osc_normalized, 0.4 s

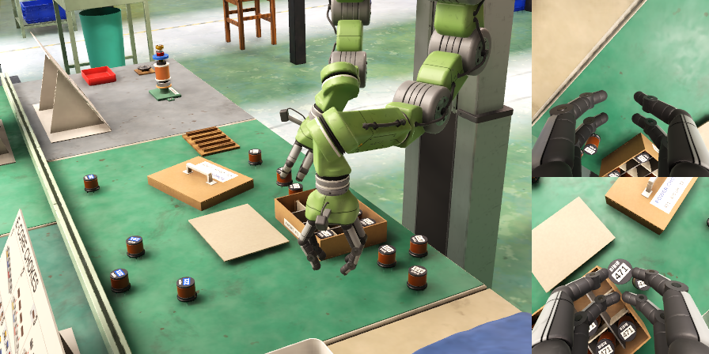R 348 -14 99, 35 -27 -90, -60 -80 0, 30, tips 18 -23 146, 18 23 147, -18 9 142, -18 -8 142. L 458 360 96, 0 0 -100, 71 -71 0, 37, tips 18 26 147, 18 -27 147, -18 -26 147, -18 26 146. Base. Camera 999 1290 779, -37 -83 -43, -90 43 -5

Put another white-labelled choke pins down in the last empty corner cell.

[0.065, 0.304, -0.049, 0.005, -0.001, -0.185, 0.76, 0.000, 0.000, 0.000, 0.000, 0.000, 0.000, 0.000, 0.000, 0.000, 0.000, 0.000, 0.000, -0.003, 0.006, -0.001, 0.000, 0.000, 0.000, 0.42, 0.000, 0.000, 0.000, 0.000, 0.000, 0.000, 0.000, 0.000, 0.000, 0.000, 0.000, 0.000, 0.000, 0.000, 0.000]
